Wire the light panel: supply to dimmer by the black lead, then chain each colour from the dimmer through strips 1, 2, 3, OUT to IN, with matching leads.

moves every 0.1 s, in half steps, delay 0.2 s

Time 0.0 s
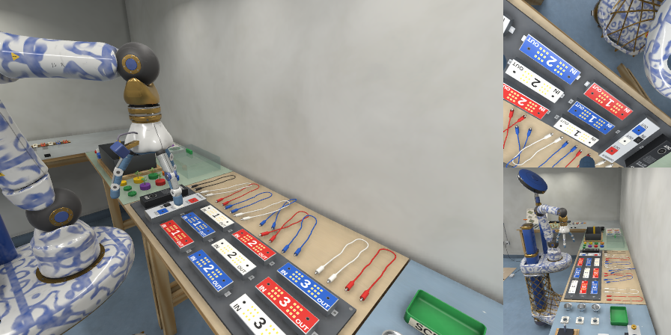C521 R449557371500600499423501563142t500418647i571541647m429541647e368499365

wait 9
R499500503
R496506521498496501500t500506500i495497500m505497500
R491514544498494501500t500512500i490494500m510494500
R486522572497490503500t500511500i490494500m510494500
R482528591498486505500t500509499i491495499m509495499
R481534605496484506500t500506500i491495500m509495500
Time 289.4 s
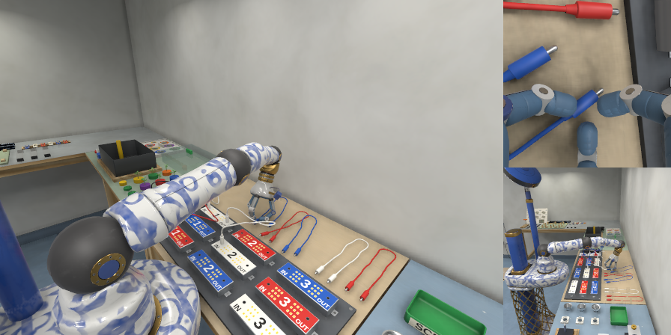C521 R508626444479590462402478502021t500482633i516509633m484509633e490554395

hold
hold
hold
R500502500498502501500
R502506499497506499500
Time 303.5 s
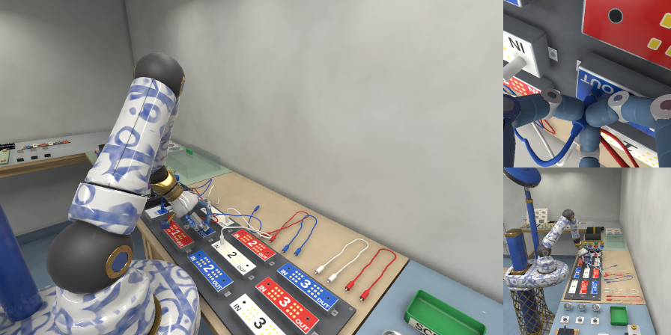C521 R466618421560580505465521591006t500488632i507504627m490509632e455500382

R504478500485512549500t500493501i510506505m494501501
R508474503491510563500t500493500i507504503m493501500
R508476503502504567500
R510484502507500560500t500499500m498501500
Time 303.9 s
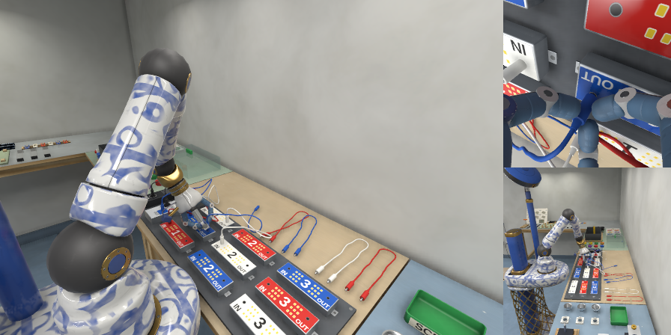C521 R466615421534594495464518592020t500482633i515509632m485509633e466497373

R509490500508500551500t500505500i498499500m503499500e584510443
R505494502506500532500t500506500i496498500m504498500
Rt500505500m504498500
Rt500504500i496497500m504498500
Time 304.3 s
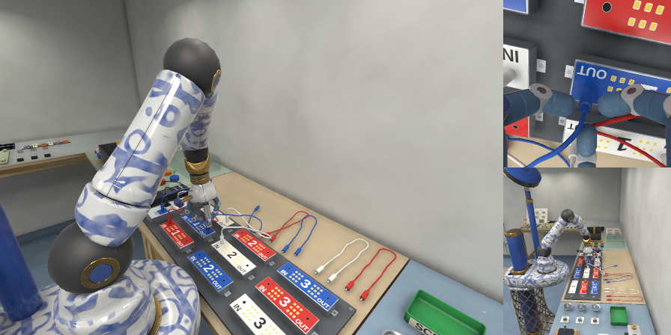C521 R467613421502600499461502592020t500483633i516509633m484509632e481497362

Rt500504500i496497500m504498500
Rt500504500i496497500m504498500
Rt500504500i495498500m504497500
Rt500505500i495498500m504497500
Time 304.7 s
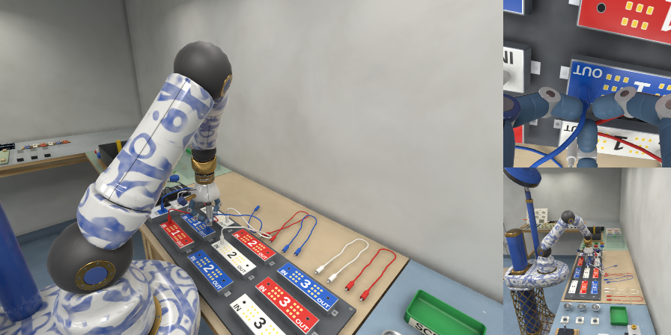C521 R467613421500600500461500592009t500488633i511506633m489507633e481497361

Rt500505500i495498500m504497500
Rt500505500i495497500m505498500
Rt500500499i499499499m505497499
Rt500505497i494496495m506496496
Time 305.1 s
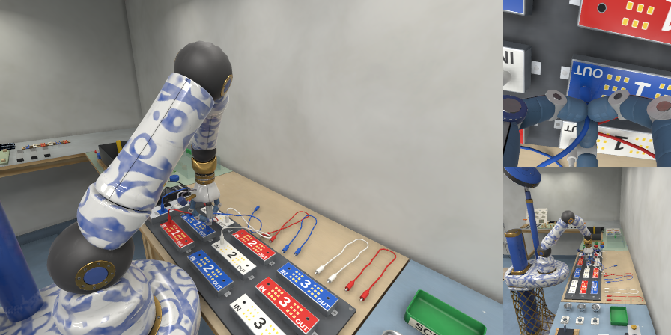C521 R467613421500600500461500592001t500492633i507505634m492505633e481497361

Rt500506496i493495494m506496495
hold
hold
R500508500
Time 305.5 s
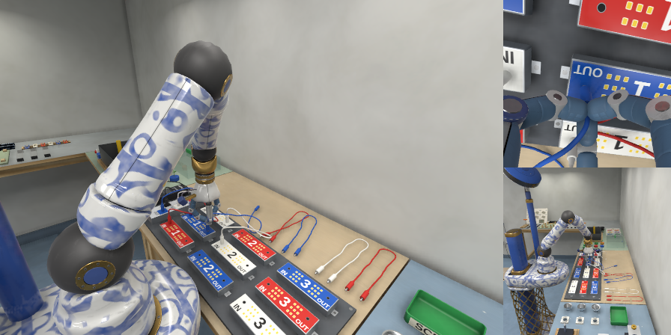C521 R467613421500600500461500592000t500492633i507504634m493504634e481497361

R500514500
R499520498
R499524498
R499526498
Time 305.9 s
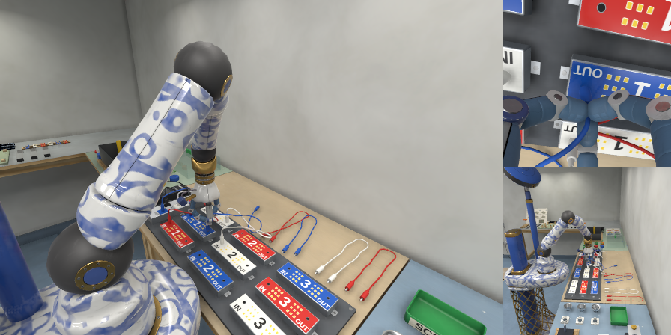C521 R467614421500600500461500592001t500493633i507505634m492505633e482498362

R500532500t500506497i492495495m507495495
R500532500
R499530503t500508497i491494495m510494495
R499528503t500509497i490494495m511493495
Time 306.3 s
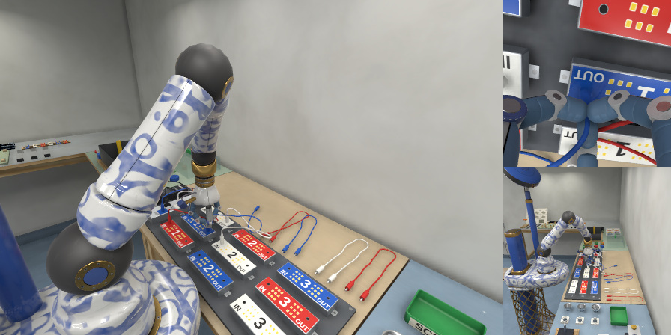C521 R467616421500600500461500592003t500492632i507505632m491506632e482498363

Ri489493494m512493494
Rt500510496
Ri488493493m513492493
hold
R499524503t500505498i493496496m508495496
R499520503t500496500i503501499m499500499
R501516502t500489501i509505501m493504501
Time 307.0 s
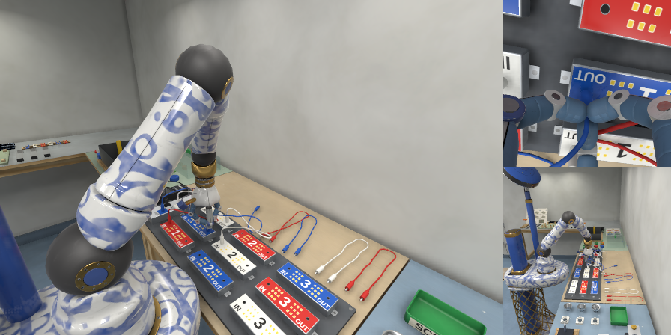C521 R467616421500600500461500592003t500491631i507504632m491505632e482498363

R501512502t500489502i511507502m491506502
R501506502t500488504i512508504m490507504
R501502502t500494502i505503501m489507505
R500494500t500499500i501500500m497502501
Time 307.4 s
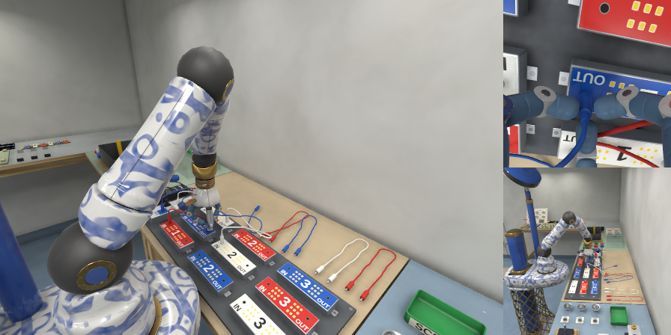C521 R467617421500600500461500592022t500480632i517510632m484509632e482499364

R499490498t500503500i498498500m502499500
R496478500t500505499i497498498m504498498
R487466501t500502500i498499500m502499500
R479454503t500501499i498499499m501499499
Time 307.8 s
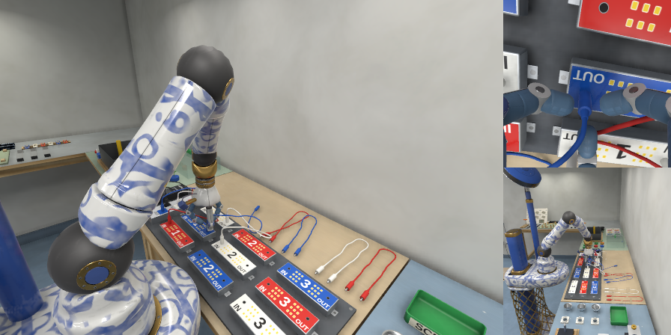C521 R467615421499600500461500592023t500481632i517510632m483510632e481498363

R475450503t500503499i495498498m504497498
R471442504t500500499i499500500m501499500
R471438504t500499501i501501501m500500501
R479446503
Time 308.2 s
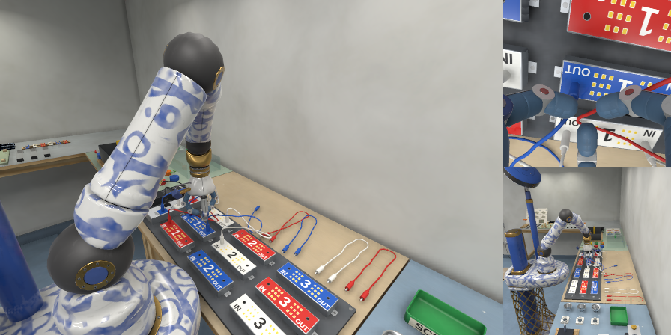C521 R462604422500600500461500592017t500483631i514508631m485508631e477493358

R490462502
R498482501
R500494500
hold
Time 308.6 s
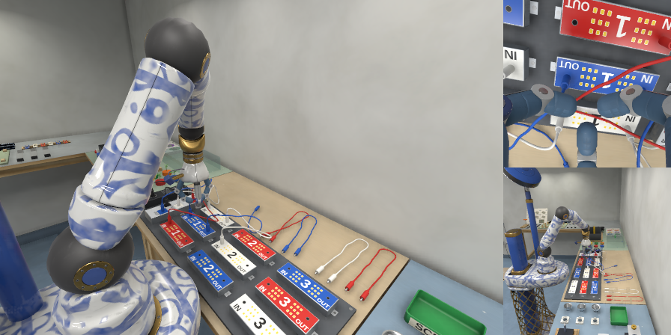C521 R459596422500600500461500592021t500482632i516509632m484509632e473490355

hold
R518498516504518498500
R537498534507538497500e506504508
R557496553514558496500e507508515
R570496567518572496500
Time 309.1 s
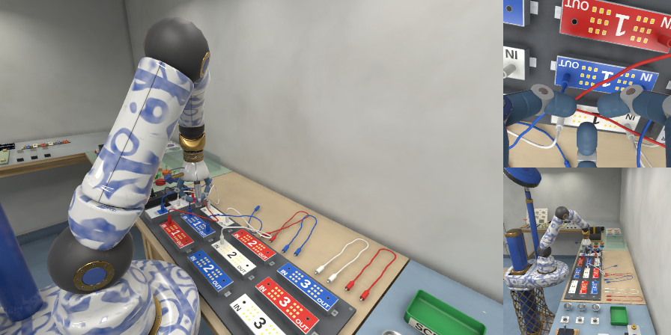C521 R461595425500600502469499595021t500482632i516509632m484509632e473490356

R581494578523584498500
R588494583527590501500
R588496583528592505500
R587504581529590507500
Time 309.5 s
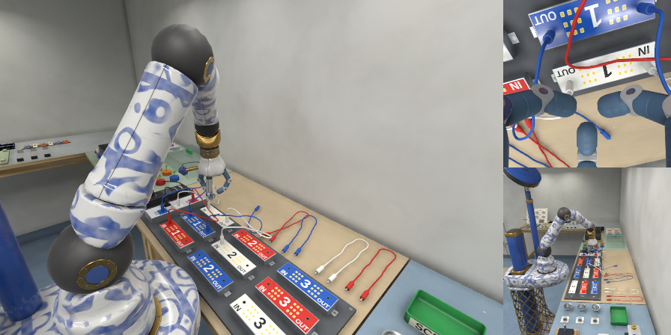C521 R476595439506599513521486597021t500482632i516509632m484509632e474493361

R585526576533590509500
R581550569534588513500
R579564563536586517500e516542550
R575572560535582519500
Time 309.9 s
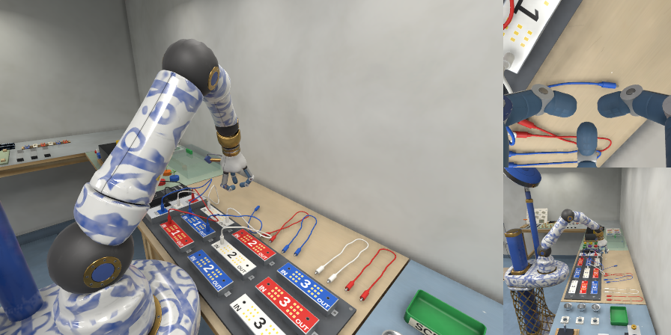C521 R494598456513595528575472560021t500482632i516509632m484509632e476499369

R560584545529564515500
R540590530522544510500
R519576513513522505500
R506556504
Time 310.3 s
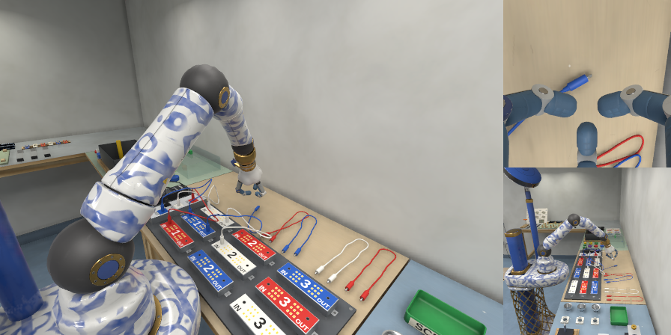C521 R509615467519589540597476506021t500482632i516509632m484509632e478509380

R500528500
hold
hold
hold
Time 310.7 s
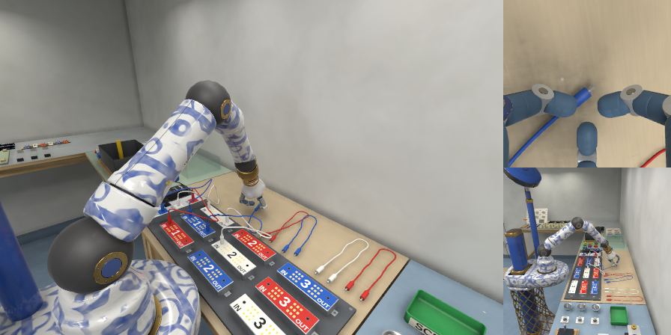C521 R510623468520589542597477502021t500482632i516509632m484509632e478513384

R500504500
R497508499
R496510500499498498500
R496510500
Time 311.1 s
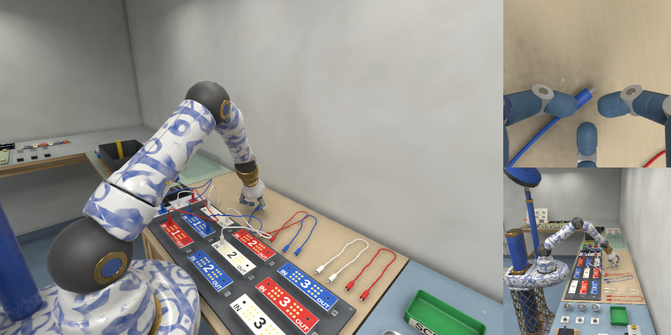C521 R510624468520588542597477502021t500482632i516509632m484509632e478513384

R498510501
R500512500
R500512500
R500510500
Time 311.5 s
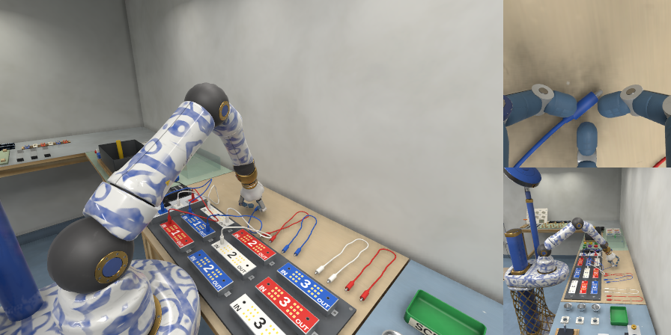C521 R509626468520588542597476503021t500482632i516509632m484509632e478515386

R500510500
R500510500
R500510500
R500510500
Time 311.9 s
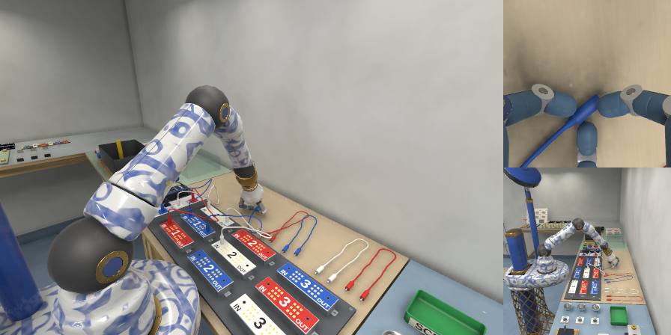C521 R509628468520588542597476503021t500482632i516509632m484509632e478516387

R500498500m499500501
R500498500t500499501
hold
hold
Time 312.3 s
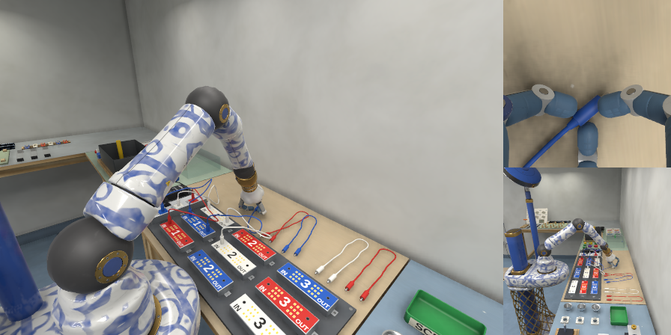C521 R509628468520588542597476503021t500482632i516510632m484509632e477516387

hold
hold
R500508500
R500514500
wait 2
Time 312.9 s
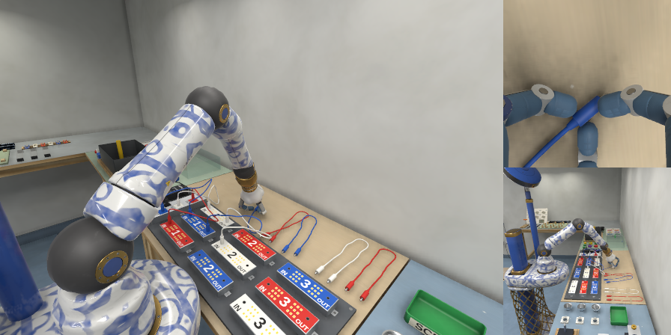C521 R509629468520588542597476503020t500482631i516510632m485510632e477516387

Rt500501501i498498500m500498501
R500514500t500504501i496497500m502497501
R502516499
Rt500503501m503497501
Rt500503501m498500501
R500518500t500499501
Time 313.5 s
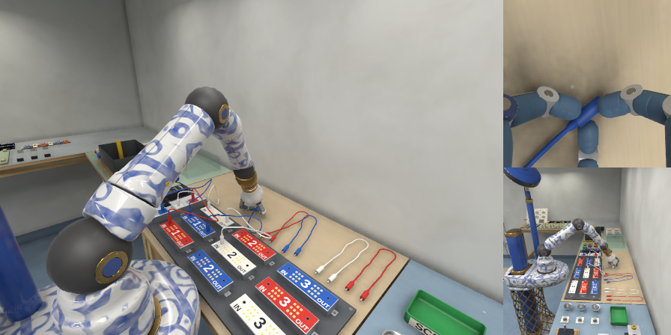C521 R509629468521588543597476503015t500487632i516509632m488508632e477516387

Rt500499500i498499500m501498500
Rt500502498i495497498m504496498
Rt500504497i492495496m508494496
Rt500505497i491495495m508494495
Ri493496497
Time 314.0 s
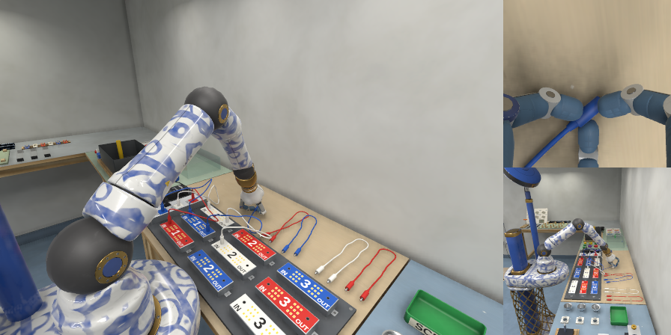C521 R509629468521588542597476503013t500488631i514508630m489508631e477516387

R500516500i497498500
Ri500500503m507492495
hold
Rt500504497i502501504
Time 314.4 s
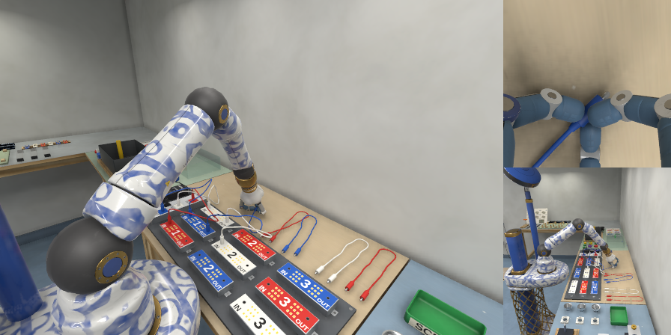C521 R509629468521588542597476503007t500489631i509505626m490509631e477517387

Rm506491494
hold
hold
R502506499i502502505m505490494
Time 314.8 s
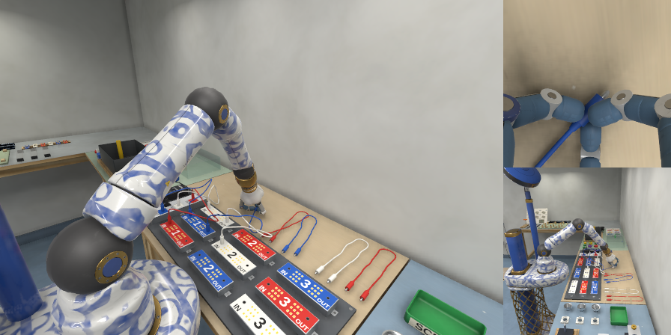C521 R509629468521588542597476503007t500488631i509505626m490509632e477517387

R502494499i503503506m504490494
R500482500
R500472500t500505497i503502505
R500470500t500503498i503501503m503495497
R500472500i502500501
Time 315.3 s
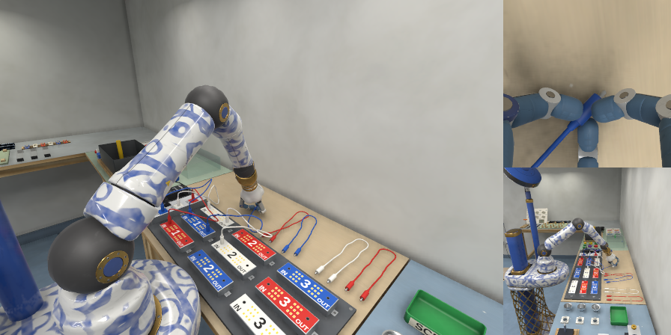C521 R509626468520588542597476503011t500487632i512507631m489507632e477515386

R500482500
hold
hold
hold
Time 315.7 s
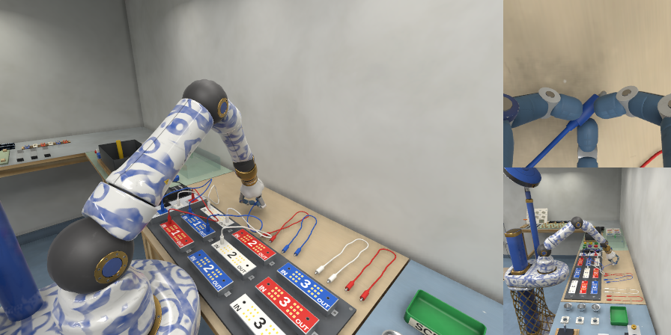C521 R509622468520588542597476503012t500487632i513507632m489507632e477512384

R491478495493494494500
R480454489486486489500
R467426484477478482500
R458414480468472477500t500504497i499499498m504495496
R449412464460468474500t500505497i498498498m505495496
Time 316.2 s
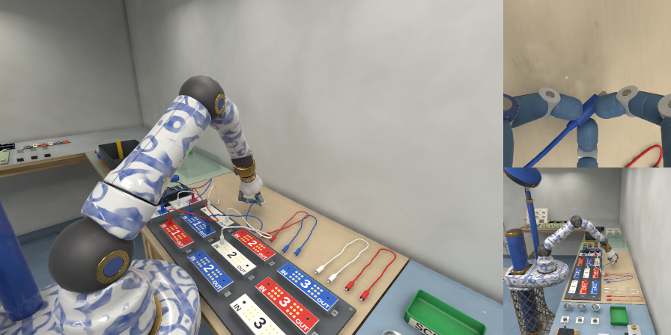C521 R506616467523590538595471511012t500487632i514507632m489507632e472507382

R440420444455464474500
R436438421453464478500
R434452407452464480500i499500500m505494495
R431462401452464482500
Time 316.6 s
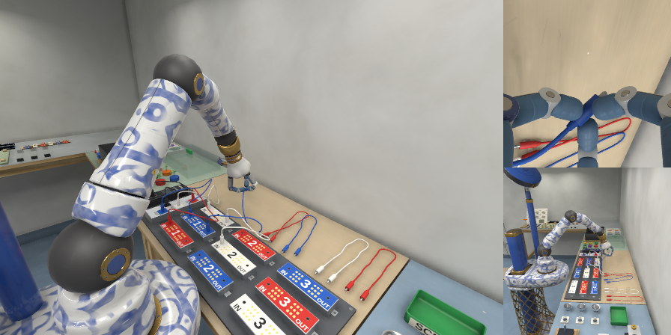C521 R494598455534593516581463546011t500487632i512506630m489507632e462497376

R432466399451464483500e466470467
R441476393448466486500
R450488389447466489500
R459500385448466491500
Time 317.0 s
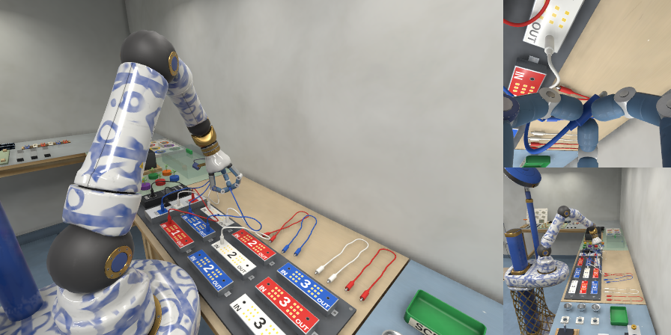C521 R482591436542590498564472572010t500487632i512506630m489507632e454490368

R464508380446468492500
R465512380445470494500i501500501
R466516381444472497500
R467530392447474500500
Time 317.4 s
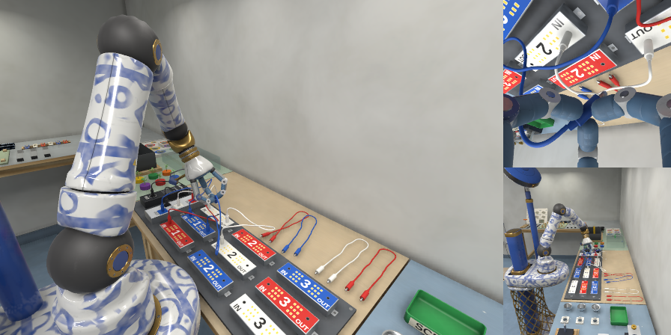C521 R474591412552583477543498590010t500487632i512506630m489507632e449487364

R468550409454480501500
R475572450472488502500
R481584487
R490574502496500502500
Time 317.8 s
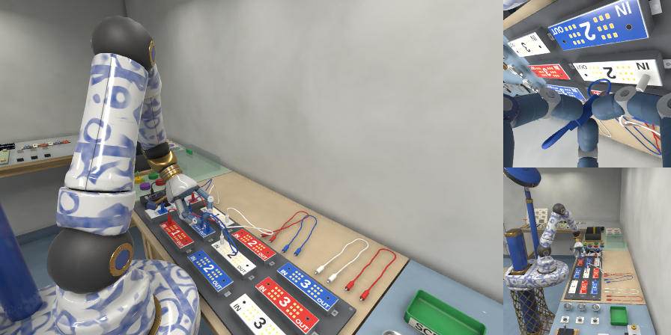C521 R467599392558572461527529592011t500487632i512506631m489507632e448491371

R496552502
R499528498
Rt500503498i501501501m503494497
Rm503495497
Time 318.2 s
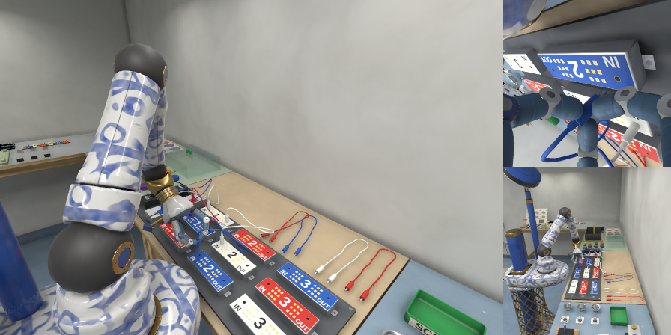C521 R466612391558571459526531591011t500487632i513506631m489507632e448498381

hold
hold
R501506502500506500500
R503514503500510500500
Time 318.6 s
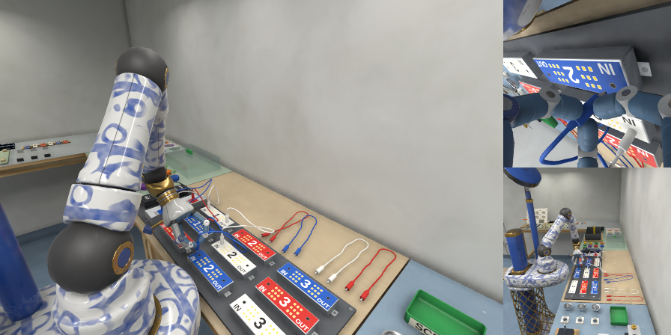C521 R465613391557571459526531591012t500487632i513507632m489507632e448498380

R503514503
R504510500
R506508499
R508508499
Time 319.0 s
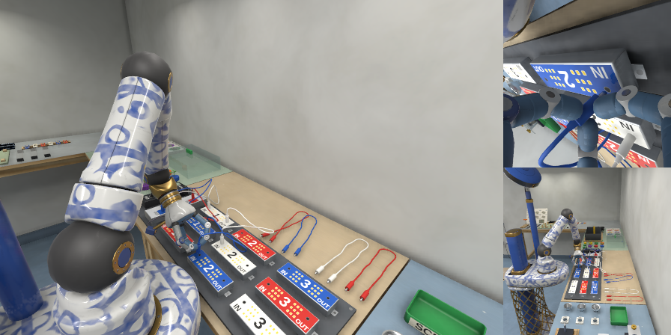C521 R466615392556571457530531590012t500487632i513507632m489507632e449500383

R506506499
R506506499501500502500
R503506501504500505500
R500506500506500508500
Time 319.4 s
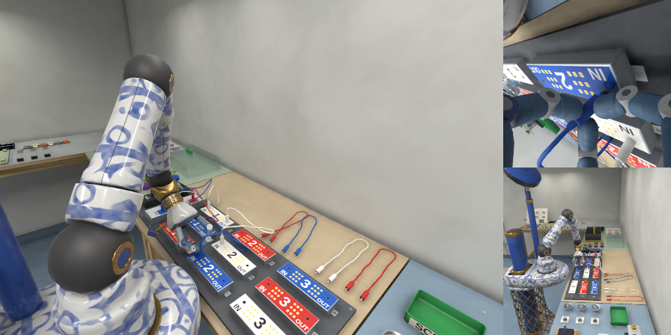C521 R467617392555571457530531590012t500487632i513507632m489507632e449501383

R498504501510500513500i499499499
R498504501514500516500t500505498i498499499m504496497
Rt500505497i496498497m506496496
R499502503504500505500
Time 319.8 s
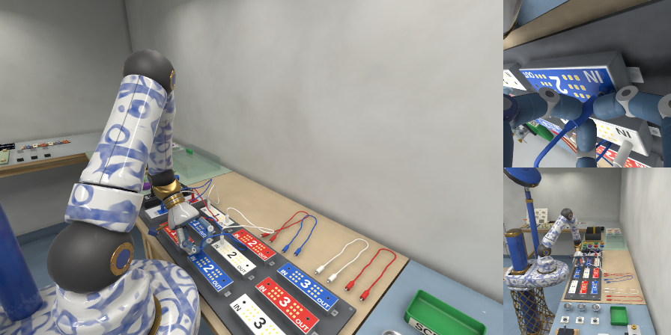C521 R467618392549578462528528592012t500486632i513507631m488506632e451498379

R499502503m505496496
Ri499500500
hold
R498502501t500506497i499500500m507495496
